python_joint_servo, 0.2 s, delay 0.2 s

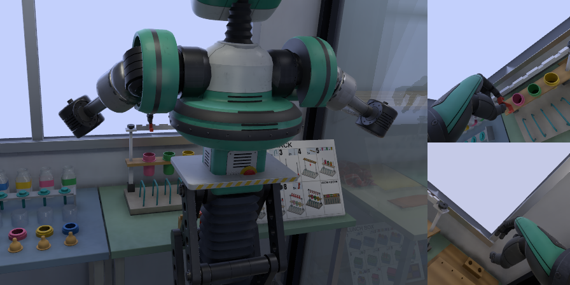R joints -4 63 3 117 48 -42 19, 510 -335 356, 40 7 -91, 90 16 41, 38, tips 15 20 124, 24 73 126, 7 73 125, -9 40 66, -21 39 60. L joints 48 32 -48 103 32 -86 48, 531 111 323, -3 -2 -100, -100 0 3, 4, tips 15 -33 125, 16 -59 126, 7 -45 65, -10 -42 57, -22 -41 52. Torso joints 440. Base. Camera -945 391 724, 89 -33 -31, -32 -94 6
right.servo_j([-0.067, 1.094, 0.053, 2.040, 0.841, -0.727, 0.328])
right.gripper.move(0.038)
right.move_thumb(0.015, 0.020, 0.124)
right.move_index(0.024, 0.073, 0.126)
right.move_middle(0.007, 0.073, 0.125)
right.move_ring(-0.009, 0.040, 0.066)
right.move_little(-0.021, 0.039, 0.060)
left.servo_j([0.845, 0.564, -0.841, 1.791, 0.551, -1.502, 0.831])
left.gripper.move(0.004)
left.move_thumb(0.015, -0.033, 0.125)
left.move_index(0.016, -0.059, 0.126)
left.move_middle(0.007, -0.045, 0.065)
left.move_ring(-0.010, -0.042, 0.057)
left.move_little(-0.022, -0.041, 0.052)
torso.move(0.440)
base.move(0.000, 0.000, 0.000)

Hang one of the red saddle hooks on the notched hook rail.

right.servo_j([-0.069, 1.094, 0.054, 2.040, 0.841, -0.726, 0.328])
right.move_middle(0.007, 0.074, 0.125)
right.move_ring(-0.010, 0.040, 0.066)
left.servo_j([0.900, 0.527, -0.831, 1.655, 0.574, -1.454, 0.770])
left.gripper.move(0.000)
left.move_thumb(0.016, -0.042, 0.123)
left.move_index(0.017, -0.050, 0.124)
left.move_ring(-0.010, -0.043, 0.057)
left.move_little(-0.021, -0.041, 0.052)
